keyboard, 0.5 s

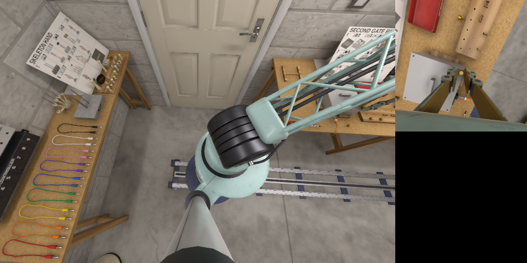R 970 708 436, 0 100 0, 15 0 -99, 20. Base. Head -45 69. Camera 1627, 0 93 36, 100 0 0

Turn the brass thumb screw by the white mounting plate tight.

> w1 x20
